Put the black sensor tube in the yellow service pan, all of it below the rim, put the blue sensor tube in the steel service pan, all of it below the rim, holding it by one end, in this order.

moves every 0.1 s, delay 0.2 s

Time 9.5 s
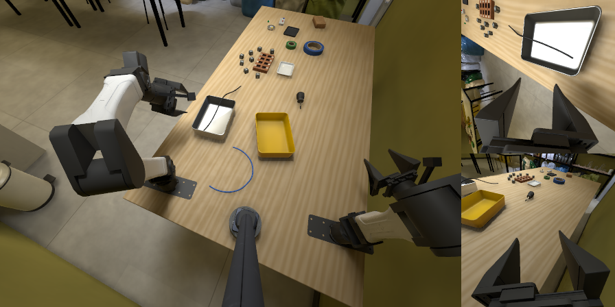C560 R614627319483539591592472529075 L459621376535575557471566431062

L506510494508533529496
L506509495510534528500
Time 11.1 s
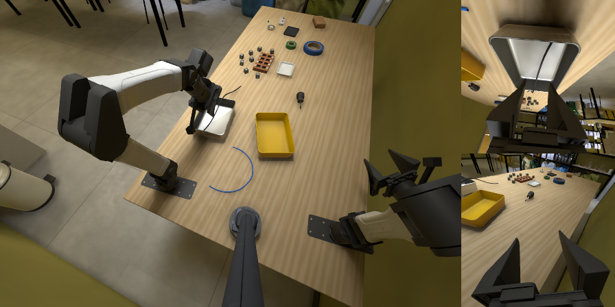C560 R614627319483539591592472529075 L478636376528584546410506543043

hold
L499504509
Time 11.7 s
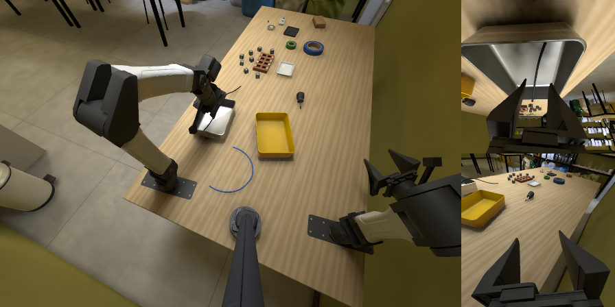C560 R614627319483539591592472529075 L479643380522586546412497547043

L507524516502498495500
L510528519502498493500
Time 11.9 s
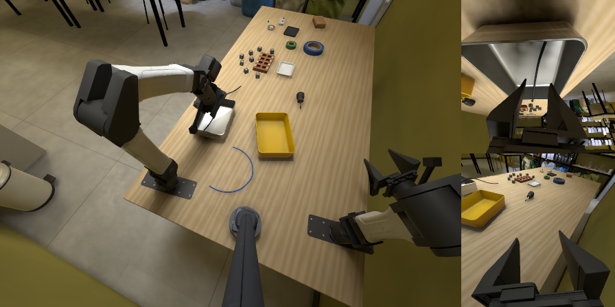C560 R614627319483539591592472529075 L479644381522586546412497547043

L511525520503498493500
L511520519504498493500
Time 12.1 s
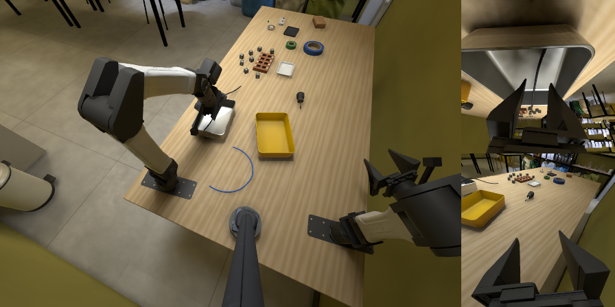C560 R614627319483539591592472529075 L479649382522586545411498546043

L510514515
hold
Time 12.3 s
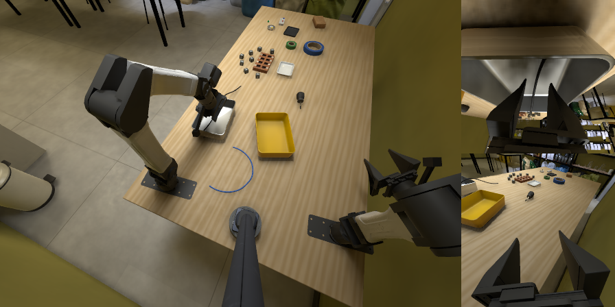C560 R614627319483539591592472529075 L479653384523586545411500545043

L505506508503499497460
L502505503501499499460
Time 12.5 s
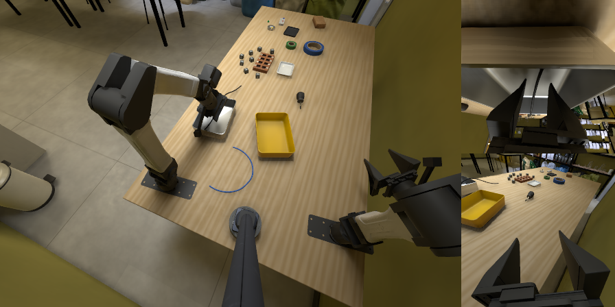C560 R614627319483539591592472529075 L481654386525584547411502545043

L497506500500499501470
hold
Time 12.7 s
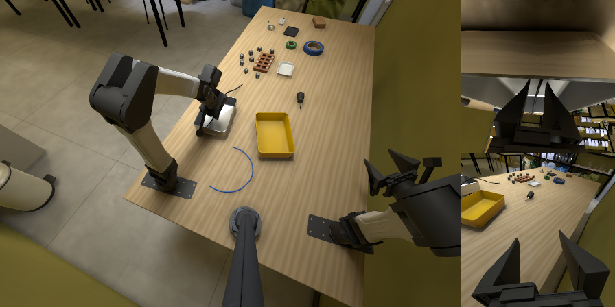C560 R614627319483539591592472529075 L483654387529582549411504545019

L493506497
hold
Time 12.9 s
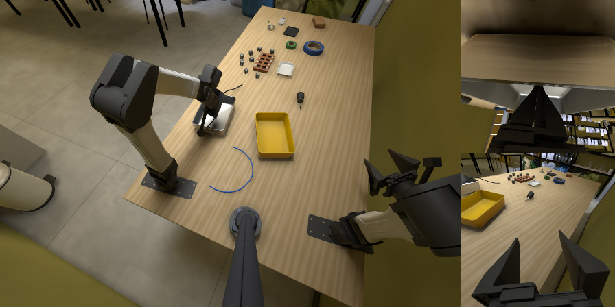C560 R614627319483539591592472529075 L483654388530582550411505545003

hold
L494493499498496503500
L495480501498493501500
L498462504499489498500
L503447506500486494500
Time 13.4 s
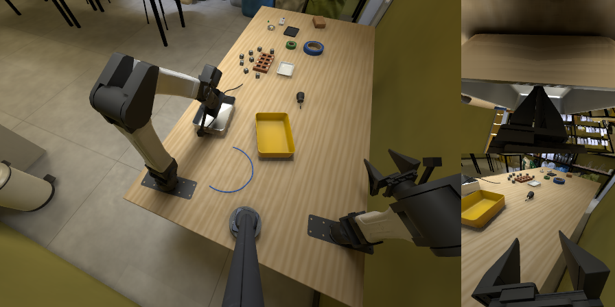C560 R614627319483539591592472529075 L483654388530582550411505545003

L509439507499483490500
L514436507498480487500
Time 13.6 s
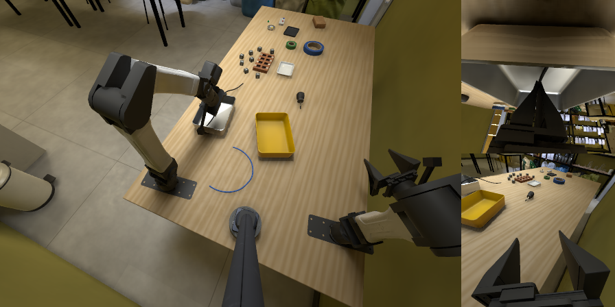C560 R614627319483539591592472529075 L483649389528581551410504543003

L518436506496479484500
L521436506495477482500
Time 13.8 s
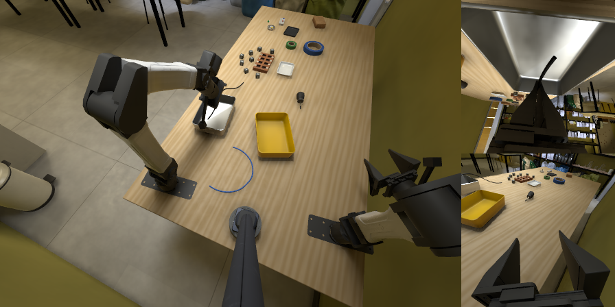C560 R614627319483539591592472529075 L485640392529578555408508537003

L521436505494476479500
L521436505494476477500
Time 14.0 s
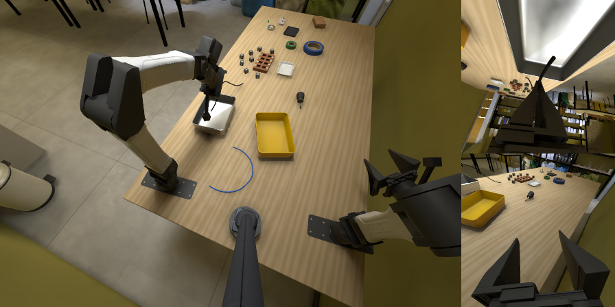C560 R614627319483539591592472529075 L488629394530575559406515530003

L520437505494476475500
L521436504494476474500
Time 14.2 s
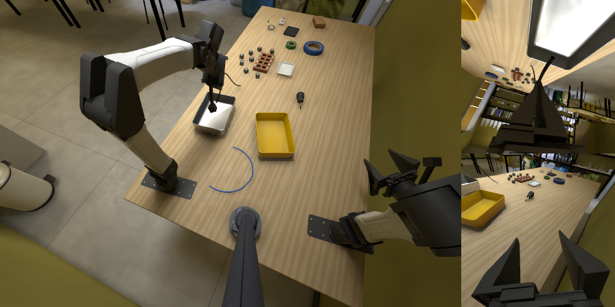C560 R614627319483539591592472529075 L492618396532572562405524521003

L521434503495478473500
L520433501495479472500
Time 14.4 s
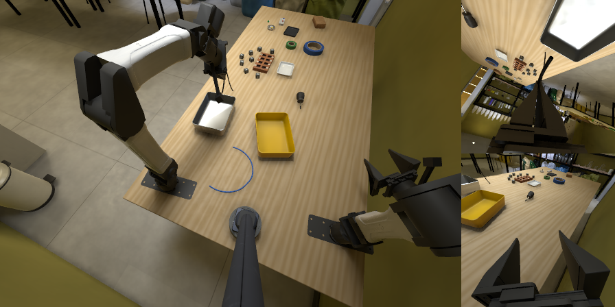C560 R614627319483539591592472529075 L496607398534568565407535512003

L522435494494483472500
L525439485491486473500
